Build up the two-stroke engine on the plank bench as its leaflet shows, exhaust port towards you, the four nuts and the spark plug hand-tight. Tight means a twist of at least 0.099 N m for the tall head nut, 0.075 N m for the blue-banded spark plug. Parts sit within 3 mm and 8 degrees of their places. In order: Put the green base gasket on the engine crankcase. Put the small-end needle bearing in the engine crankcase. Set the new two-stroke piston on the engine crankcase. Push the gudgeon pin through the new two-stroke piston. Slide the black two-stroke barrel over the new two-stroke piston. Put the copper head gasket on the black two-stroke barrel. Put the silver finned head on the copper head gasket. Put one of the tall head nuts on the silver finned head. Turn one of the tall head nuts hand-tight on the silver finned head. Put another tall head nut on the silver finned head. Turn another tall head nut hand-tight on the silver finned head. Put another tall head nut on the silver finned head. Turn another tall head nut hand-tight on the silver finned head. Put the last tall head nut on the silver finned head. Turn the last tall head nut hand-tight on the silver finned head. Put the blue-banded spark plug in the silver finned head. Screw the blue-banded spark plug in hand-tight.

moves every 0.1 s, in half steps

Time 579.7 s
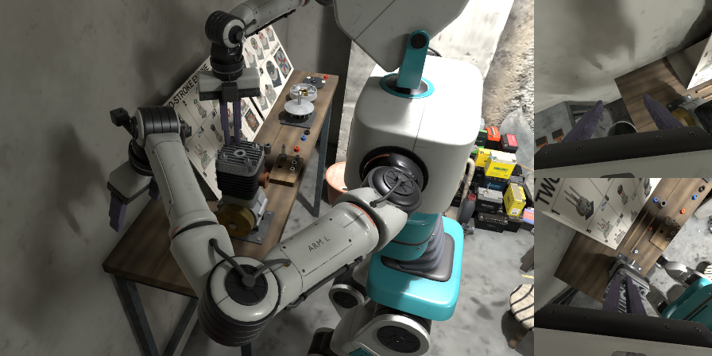C540 R483648455500600500599500510012e540571503 L436653403465591523555500584093e494610322

R500502500502534501500
hold
hold
R500502500499524502500
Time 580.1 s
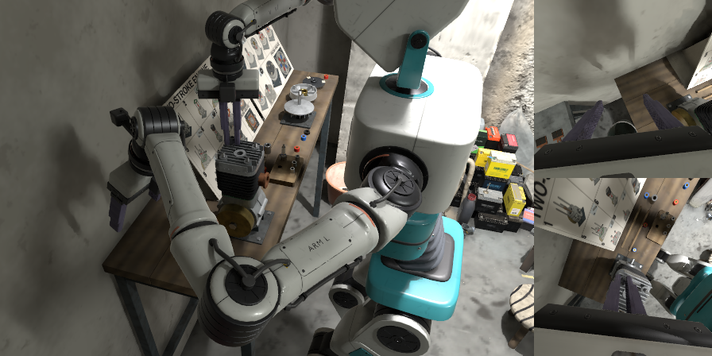C540 R483648455500600500600500498012e540570502 L436653403465591523555500584093e494610322

R500502500499540502500
R500502500500530500500
hold
hold
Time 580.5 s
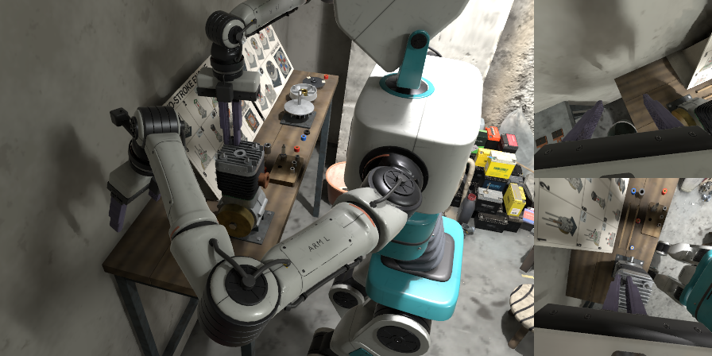C540 R482648455500600500598500481013e541569501 L436653403465591523555500584093e494610322

R500502500500502500510
hold
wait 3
R500500500
hold
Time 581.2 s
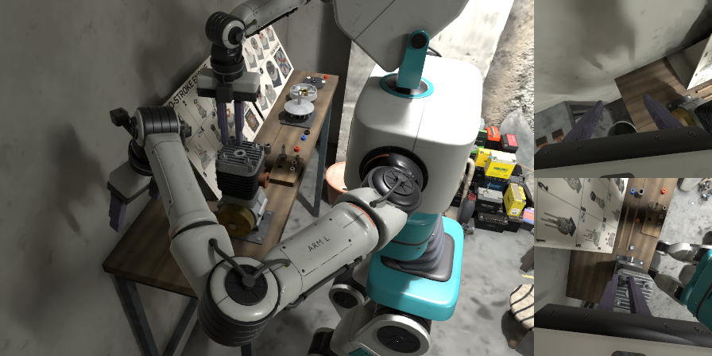C540 R483648455500600500598500480023e541569501 L436653403465591523555500584093e494610322

hold
R500490500
R502482501501498503500
R505474503502490508500
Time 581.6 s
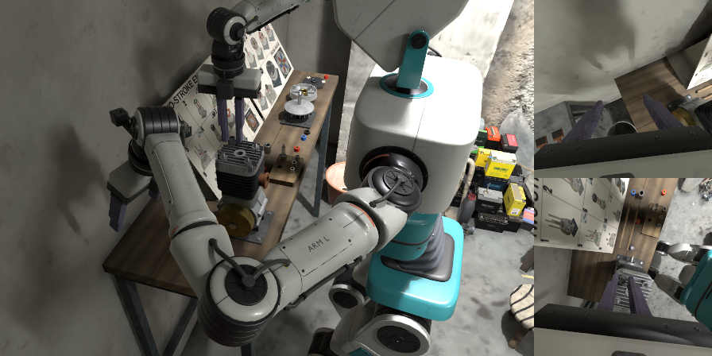C540 R483646456498600501598502482023e542568502 L436653403465591523555500584093e494610322

R510472504500478514500
R516476508502464523500
R523484512504450531500
R531492515508438533500
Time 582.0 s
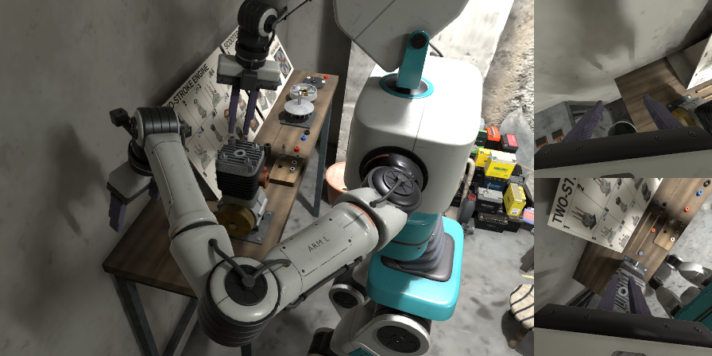C540 R487641458479598499597521513023e551562509 L436653403465591523555500584093e494610322

R533502518511432531500
R535508524517428525500e552496556
R537514528523428519500
R537518528526428514500
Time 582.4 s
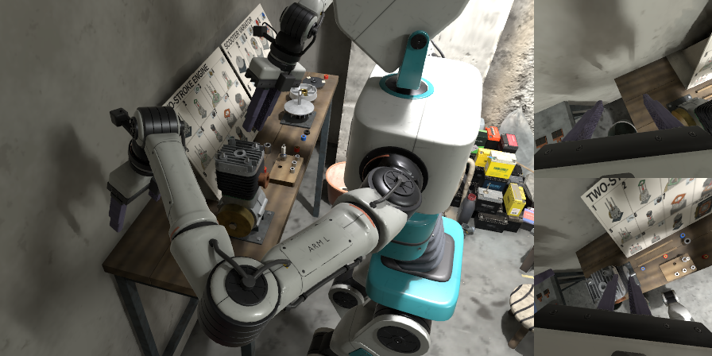C540 R495643463462592497570531565023e563561522 L436653403465591523555500584093e494610322

R536522529527426510500
R534526533530426505500
R531530534531428503500
R530532531532428501500e514524537
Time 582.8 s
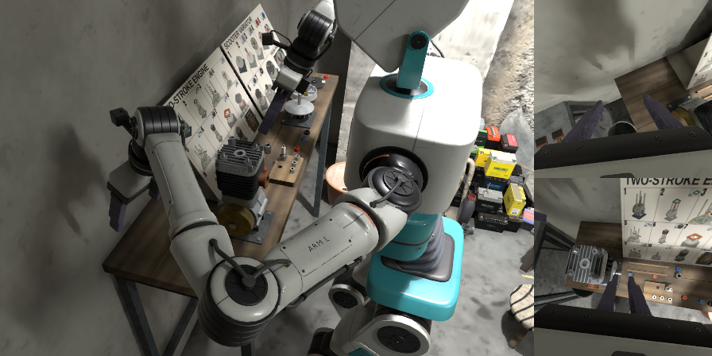C540 R502649470460591495521514597023e567567534 L436653403465591523555500584093e494610322

R530536531532426499500e512524533
R528538531531426496500
R528540531530428490500
R527540529527428484500
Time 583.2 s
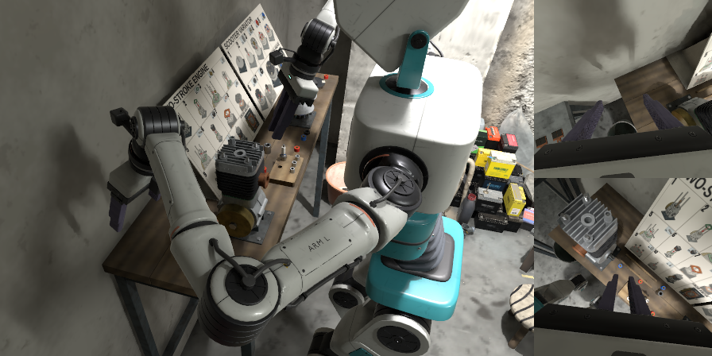C540 R509657477467594496466493594023e569573541 L436653403465591523555500584093e494610322

R528542527524428477500
R529546530521432473500
R531552534517436468500e474530507
R532566539512448470500e478534510
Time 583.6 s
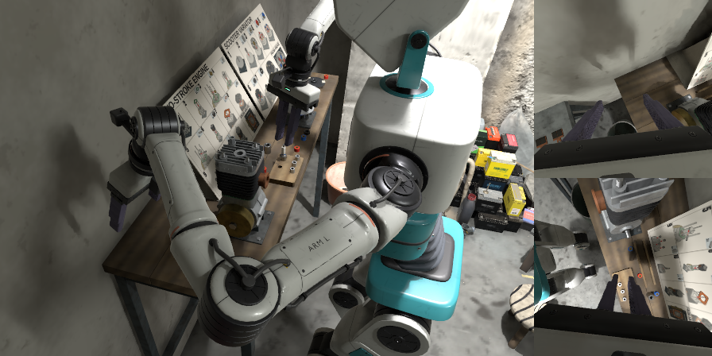C540 R515668484490599498423494564023e564581544 L436653403465591523555500584093e494610322

R533578545508462476500e486540515
R531584545506478487500
R525582539503490495500
R518570528501496498500
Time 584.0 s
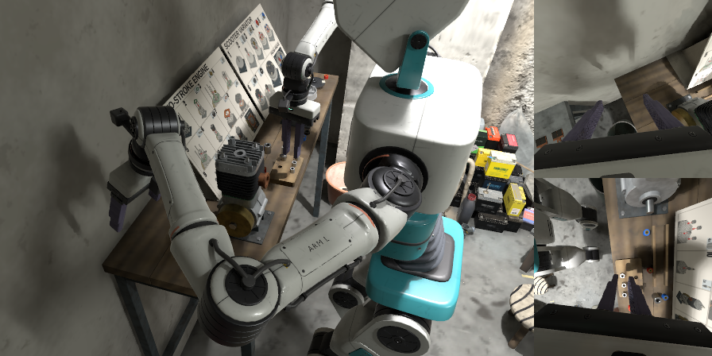C540 R521687493500600500414500552023e563591549 L436653403465591523555500584093e494610322

R511554516
R505534508
R501518503
hold
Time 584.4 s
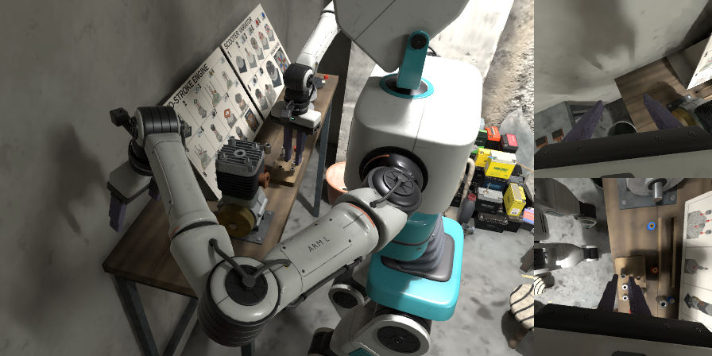C540 R522693494499600500414499552023e562595550 L436653403465591523555500584093e494610322

hold
hold
R498508499
R498520499498500499500
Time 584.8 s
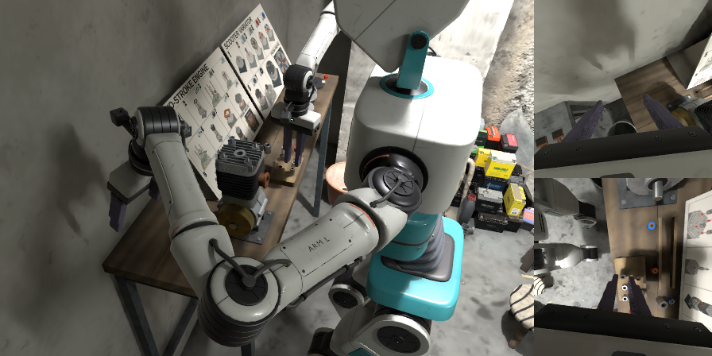C540 R522695494499600500414499552023e562596550 L436653403465591523555500584093e494610322

R499532497
R498538499
R498532499e486512496
R498520499e490506496
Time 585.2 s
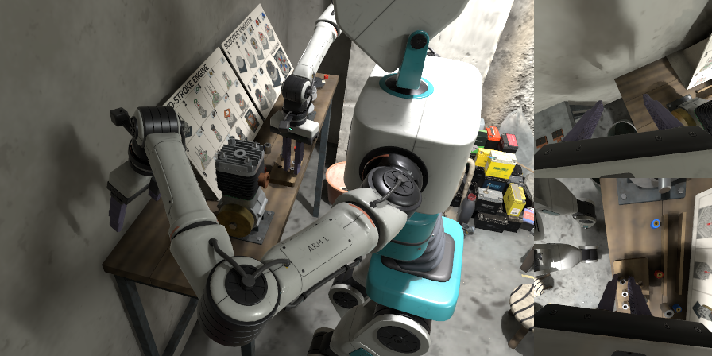C540 R522702494500600500414500552023e559599550 L436653403465591523555500584093e494610322

R500508500e495502497
R500502500500500500500
hold
R500500500500500500477
hold
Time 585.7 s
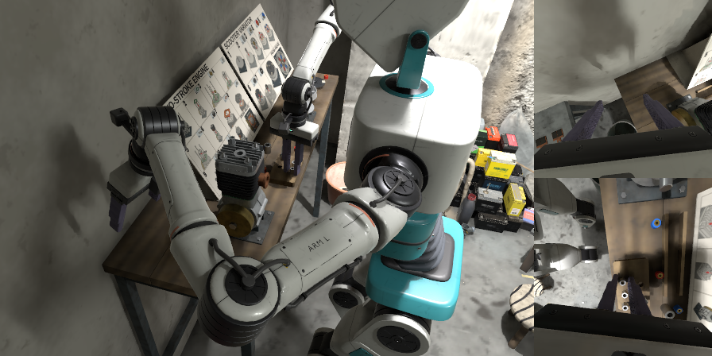C540 R522703494500600500414500552023e558600549 L436653403465591523555500584093e494610322

hold
hold
hold
hold
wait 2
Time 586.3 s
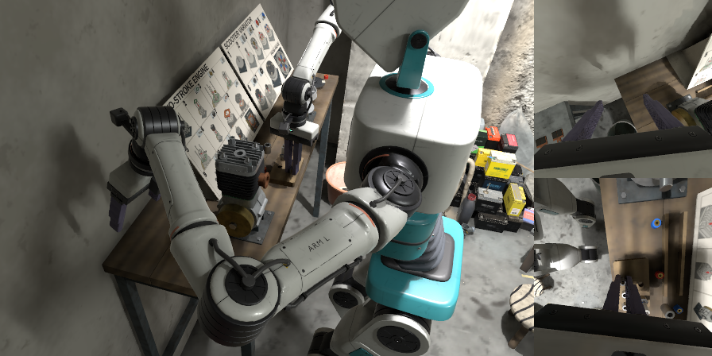C540 R522703494500600500414500552012e558600550 L436653403465591523555500584093e494610322

R500490500
R499476497
R495452492
R492430486
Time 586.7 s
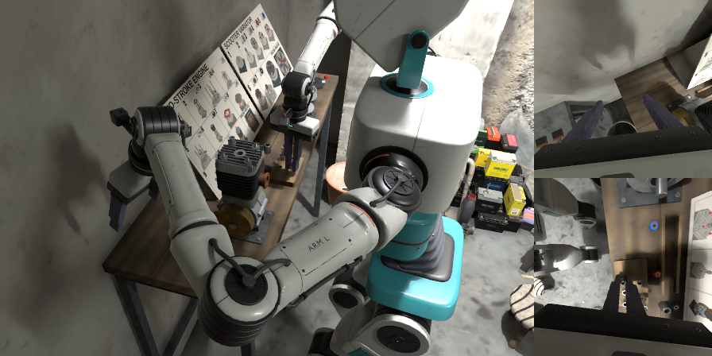C540 R521697493500600500414500552012e560597550 L436653403465591523555500584093e494610322

R485410474500498500500
R480398464500494504500e505446477
R476396459499484513500
R474402458499470521500
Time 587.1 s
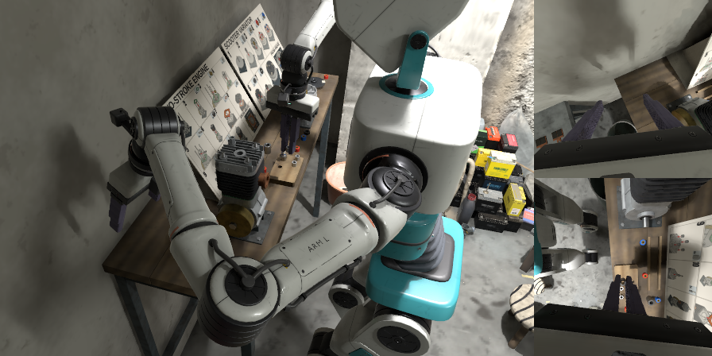C540 R517675486494600499412495546012e562586546 L436653403465591523555500584093e494610322

R473416460501454529500
R471426460503440537500
R471434460508430536500e522480499
R471438460514428530500e510480492
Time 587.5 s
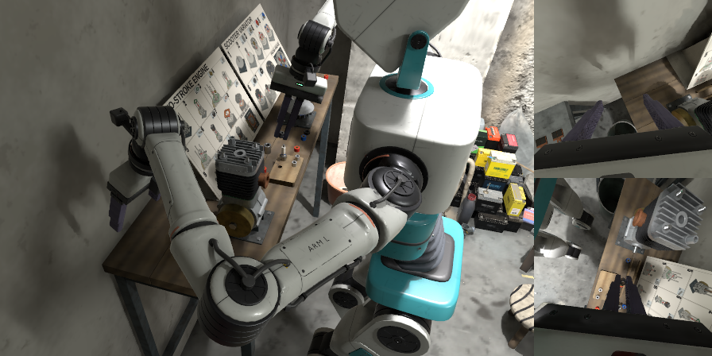C540 R511658477471596495404471505012e567581545 L436653403465591523555500584093e494610322

R471442456520426524500e495482485
R472444454524424518500e482484477
R472448450528424513500e470482469
R471454444530424509500e460484463
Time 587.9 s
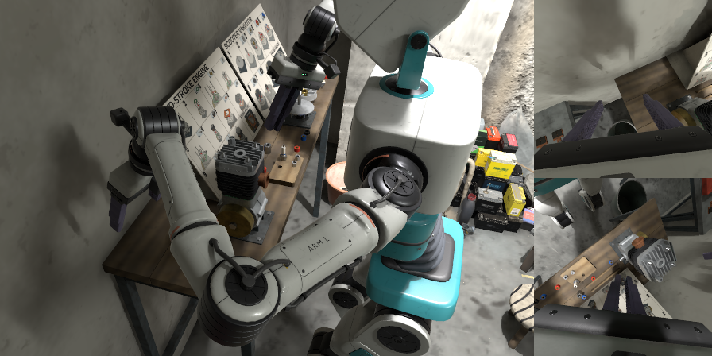C540 R505645467461592492424463447012e563577540 L436653403465591523555500584093e494610322

R471462441532422506500e451486453
R469468440531422503500e448490447
R470474439530424497500
R473482438530424490500
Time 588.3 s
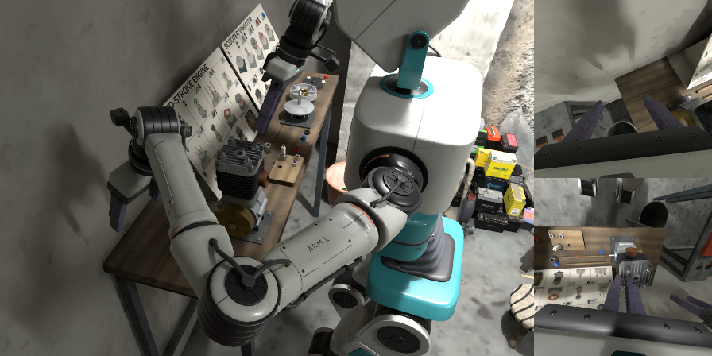C540 R498638454466594492468480407012e551574528 L436653403465591523555500584093e494610323

R474490439528426482500
R478496441523428474500
R482504449519436469500
R487512461515448472500
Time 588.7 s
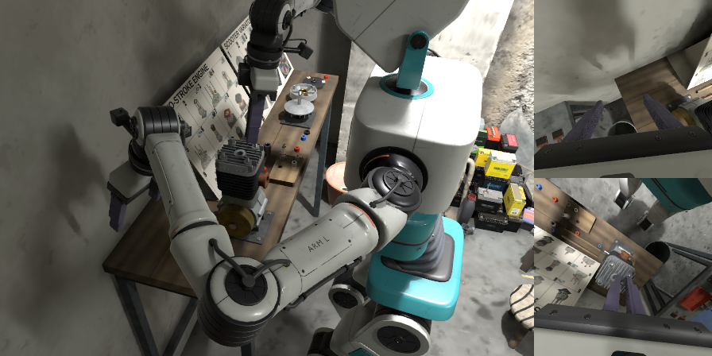C540 R494637441488599496520498402012e536579510 L436653403465591523555500584093e494610323

R491520473510466480500
R495524485506480487500
R496522495501490494500
R498516499
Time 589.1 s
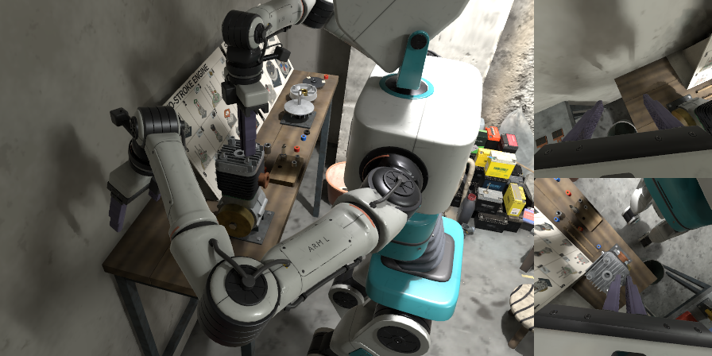C540 R492641437501600500537500407012e531584501 L436653403465591523555500584093e494610323

R500508500
hold
hold
R501502503
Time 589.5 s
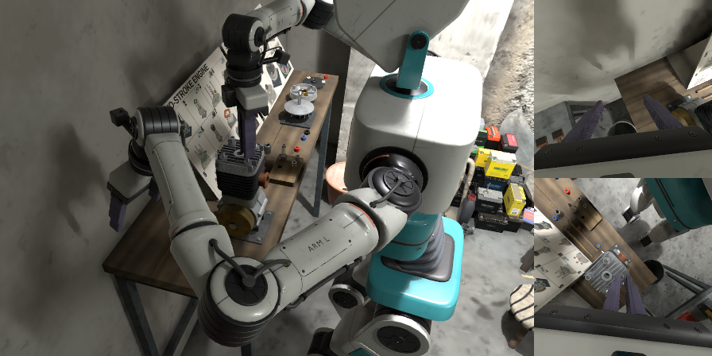C540 R492643437500600500538500407012e530584501 L436653403465591523555500584093e494610322

R501504503
R502508501502500501500
R502512501
R502512501
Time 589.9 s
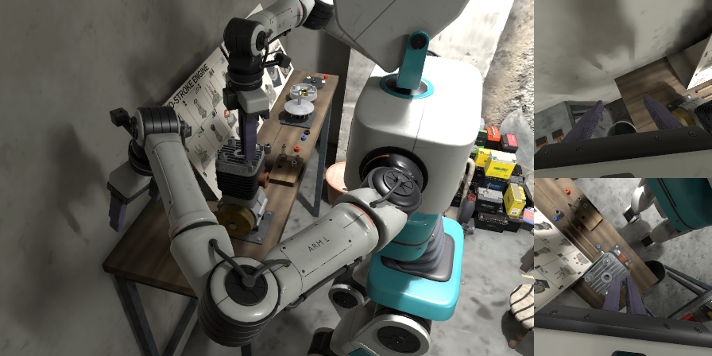C540 R493645437500600501538501407012e530585502 L436653403465591523555500584093e494610322

R500508500
R500504500e503494502
hold
hold
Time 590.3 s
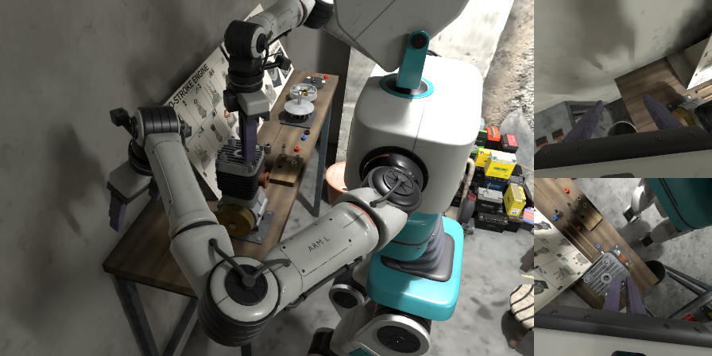C540 R493645438500600500538500407012e531584502 L436653403465591523555500584093e494610322

hold
R500504500
R500506500
R500506500
hold
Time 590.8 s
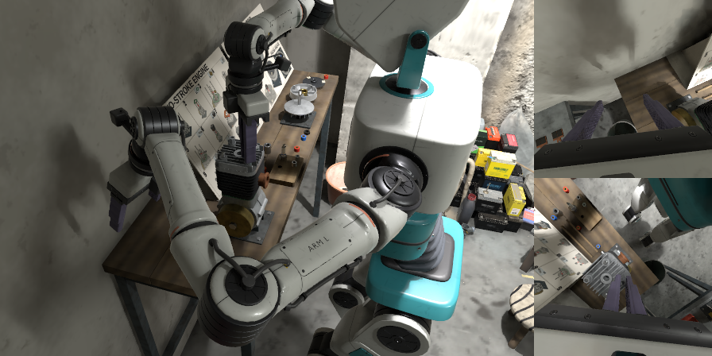C540 R493646437500600500537500407012e530584502 L436653403465591523555500584093e494610322

hold
R500502500500544500500
R500502500500590500500
R500502500500604500500
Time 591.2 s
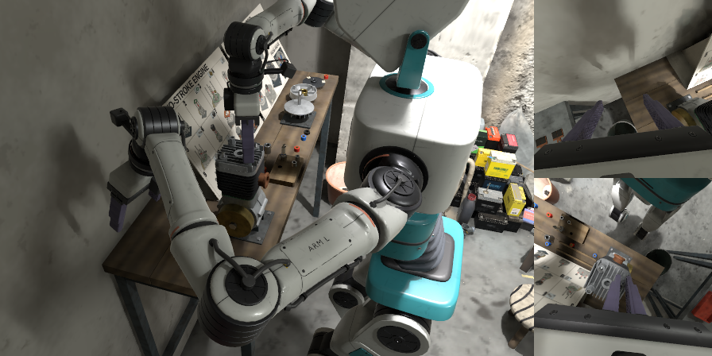C540 R493646437500600500495500400012e531583502 L436653403465591523555500584093e494610322

R501504503500604500500e515474495
R501504503500606500500
R501502503500606500500
R501502503500604500500e518472490
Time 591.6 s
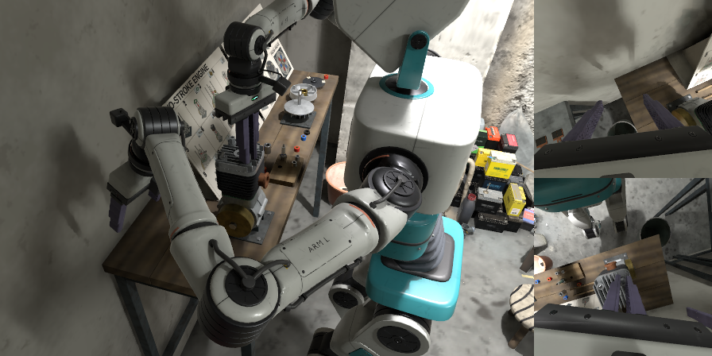C540 R492646437500600500425500434012e534577500 L436653403465591523555500584093e494610322

R502504504500604500500
R501504506500606500500
R503504507501606498500
R504504505501604498500e522470480
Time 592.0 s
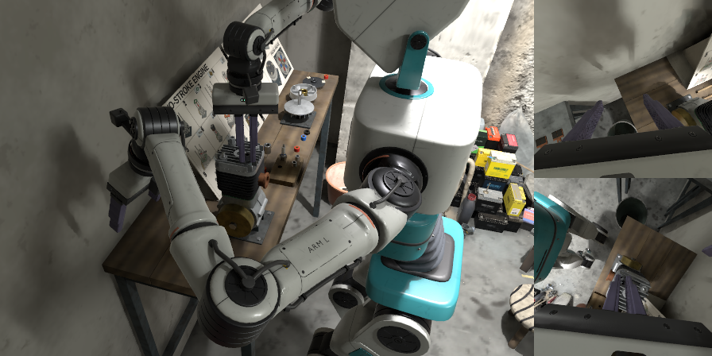C540 R492646437500600499400500509012e538572497 L436653403465591523555500584093e494610322

R504504505501604498500
R506504506501606498500
R506504506501606498500
R507504504501604498500e524472470
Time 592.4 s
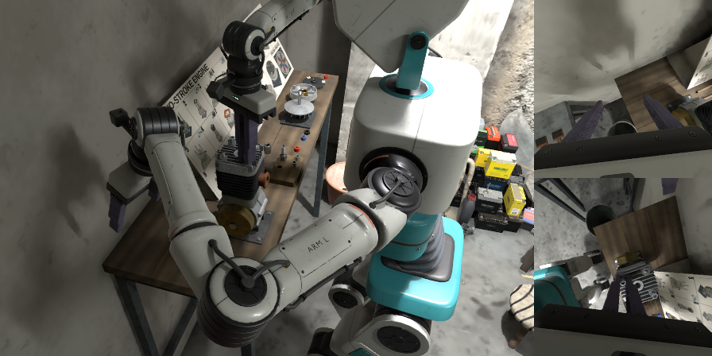C540 R492646437499600499437500578012e542566493 L436653403465591523555500584093e494610322

R508504505501604498500
R508504505501604498500
R510504504502604497500
R508504503502604497500e509492482
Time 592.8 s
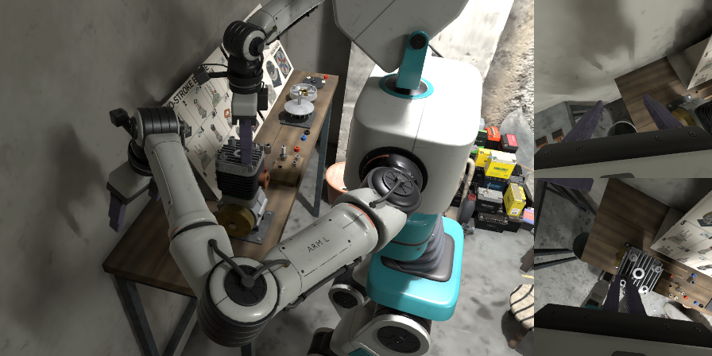C540 R492646437498600500512501599012e548560486 L436653403465591523555500584093e494610322

R508504503499604497500e498500499
R509504501499606497500e499502502
R509504501499606497500e498502499
R507504500499604497500e498502499
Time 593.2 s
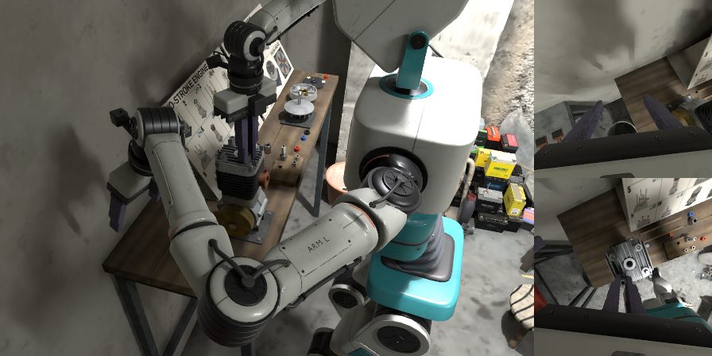C540 R492646438499600500580501560012e548560485 L436653403465591523555500584093e494610322

R507504500499604497500e496502502
R507504500499604497500e497502501
R506504499498598499500e499500502
R506504499498560499500
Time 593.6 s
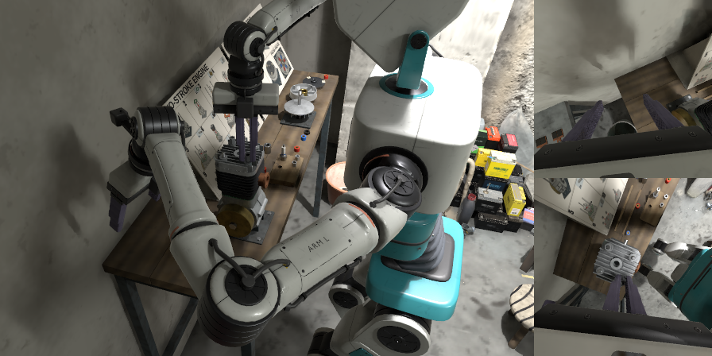C540 R492646438499600501600501491012e548560485 L436653403465591523555500584093e494610322

R504504498498520499500
hold
hold
R500500500500500500500
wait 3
R500500500500500500510
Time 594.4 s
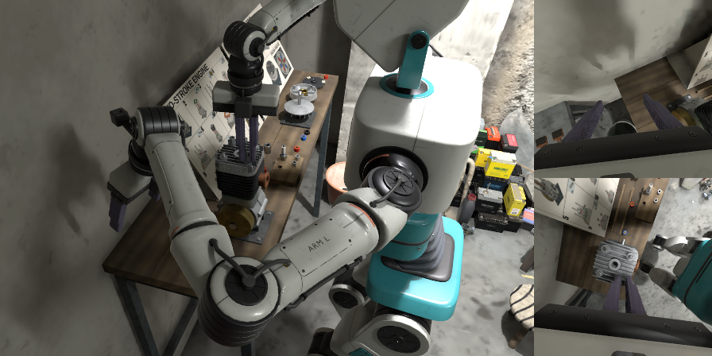C540 R492646438499600500599501486012e548560485 L436653403465591523555500584093e494610322

R500500500500500500509
hold
hold
R500500500500496500500
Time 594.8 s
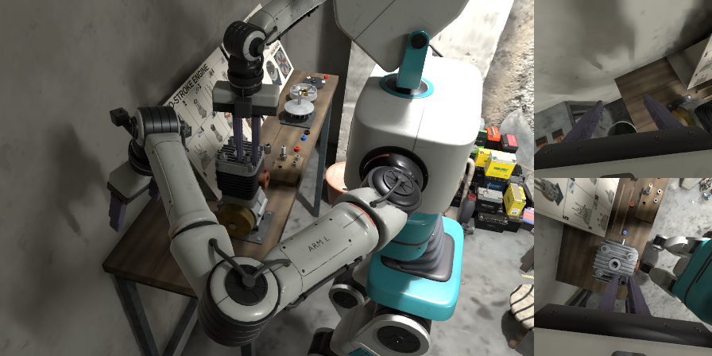C540 R492646438499600500599501486022e548560485 L436653403465591523555500584093e494610322

R501502498498462499500
R504502498498420499500
R503502499500398500500
R502502501502394501500
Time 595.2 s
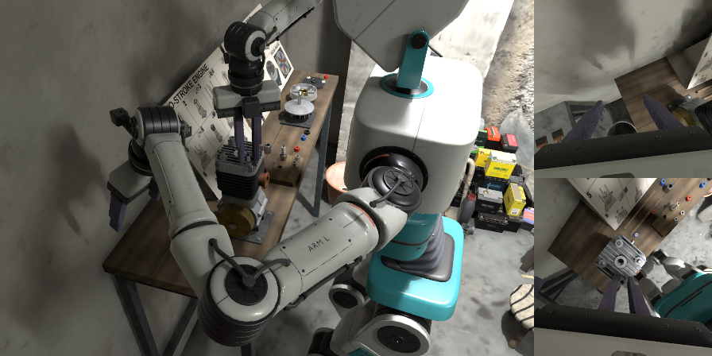C540 R493646438500600500593500536021e545563490 L436653403465591523555500584093e494610322

R500500500502396501500
R500500500501396498500
R498500499500394500500
R500500500500394500500
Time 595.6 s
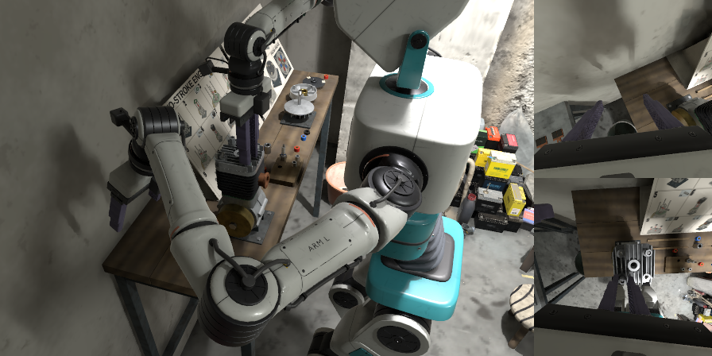C540 R493647437500600500538500592021e539569496 L436653403465591523555500584093e494610322

R500500500500396500500e483522515
R500500500500396500500
R500502500500396500500
R500502500500394500500
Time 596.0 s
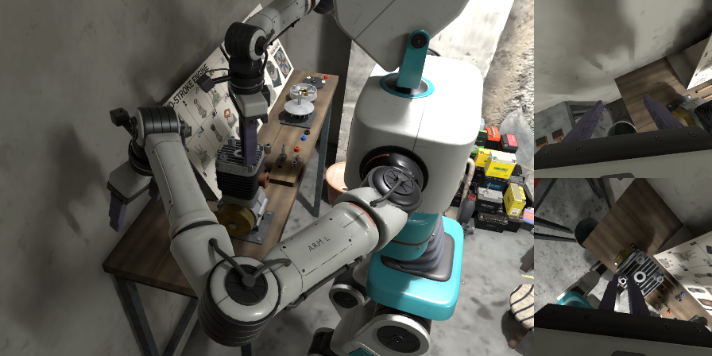C540 R493647438500600500460500592021e535575499 L436653403465591523555500584093e494610322

R500500500500394500500
R501500498500396500500
R500500500500396500500
R500500500502394501500e491520504
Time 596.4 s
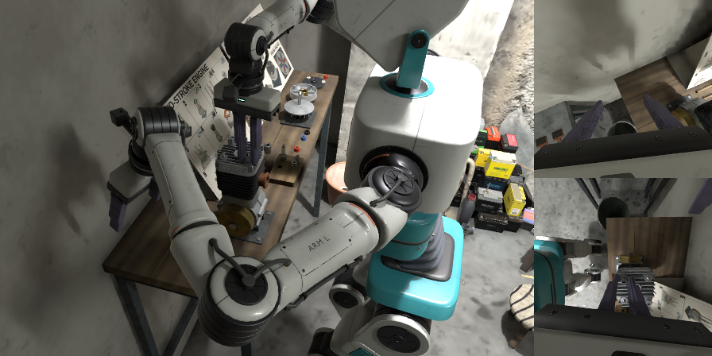C540 R493647438500600500406500535021e532582502 L436653403465591523555500584093e494610322

R500500500502394501500
R501500498501396498500
R500500500501396498500
R500500500500394500500
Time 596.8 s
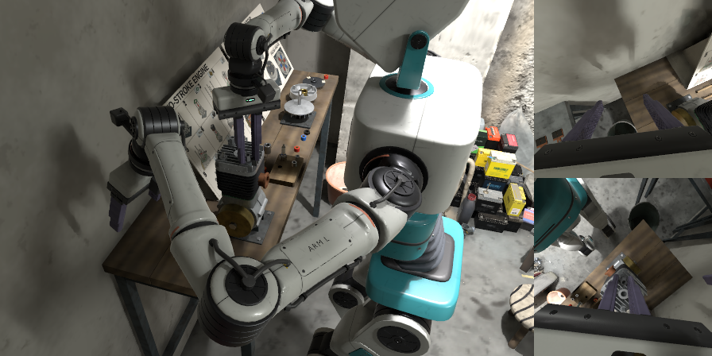C540 R493647438500600500410500457021e529587503 L436653403465591523555500584093e494610322

R500500500500394500500
R500500500502396501500e493514500
R500502500502396501500
R500500500501394498500
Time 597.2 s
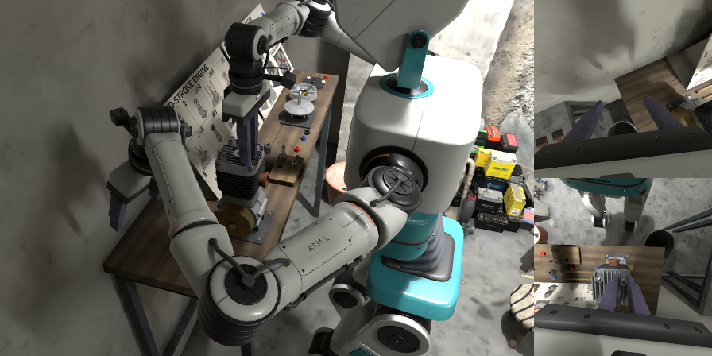C540 R493647437499600500469500405021e528591503 L436653403465591523555500584093e494610322

R500500500501394498500
R500500500500398500500
R500502500500432500500
R500500500502474501500
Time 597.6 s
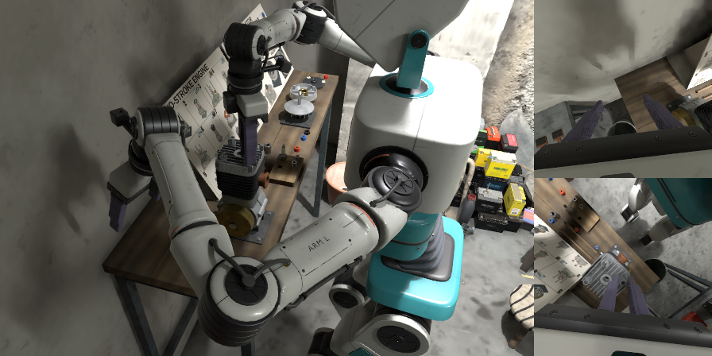C540 R493647438500600500536500407021e526595503 L436653403465591523555500584093e494610322

hold
R500500500500500500479
hold
R500500500
